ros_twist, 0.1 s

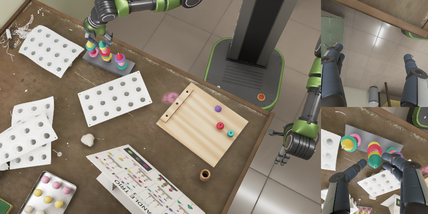R 406 -672 171, 0 1 -100, -23 97 1, 33, tips 0 -25 146, 12 24 147, -12 25 147. L 627 163 94, 0 0 -100, -100 0 0, 126, tips 0 75 145, 12 -74 147, -12 -74 147. Camera 1074 -136 1357, -35 -16 -92, -28 96 -6

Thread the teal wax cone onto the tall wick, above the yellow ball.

right_twist: {linear: {x: 0.010, y: -0.001, z: 0.110}, angular: {x: 0.00, y: 0.00, z: 0.00}}
right_gripper: {position: 0.039}
right_thumb: {thumb_x: 0.000, thumb_y: -0.039, thumb_z: 0.000}
right_index: {index_x: 0.000, index_y: 0.021, index_z: 0.000}
right_middle: {middle_x: 0.000, middle_y: 0.030, middle_z: 0.000}
left_twist: {linear: {x: 0.000, y: 0.000, z: 0.000}, angular: {x: 0.00, y: 0.00, z: 0.00}}
left_gripper: {position: 0.126}
left_thumb: {thumb_x: 0.000, thumb_y: 0.000, thumb_z: 0.000}
left_index: {index_x: 0.000, index_y: 0.000, index_z: 0.000}
left_middle: {middle_x: 0.000, middle_y: 0.000, middle_z: 0.000}
